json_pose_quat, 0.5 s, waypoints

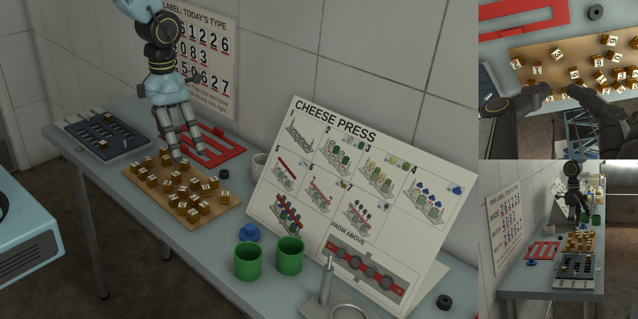R 569 109 122, -2 -4 -100, -26 -96 5, 22, tips 0 -24 175, 30 124 157, 0 22 178, -30 124 157. Camera -25 -728 735, 59 58 -56, 71 -71 1
{"arm": {"position": [0.569, 0.109, 0.122], "rotation": [0.022, 0.991, -0.131, -0.007], "gripper": 0.022, "thumb": [0.000, -0.024, 0.175], "index": [0.030, 0.124, 0.157], "middle": [0.000, 0.022, 0.178], "ring": [-0.030, 0.124, 0.157]}}

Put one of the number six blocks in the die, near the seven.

{"arm": {"position": [0.606, -0.004, 0.084], "rotation": [0.026, 0.984, -0.176, -0.006], "thumb": [0.000, -0.024, 0.176], "ring": [-0.030, 0.125, 0.157]}}
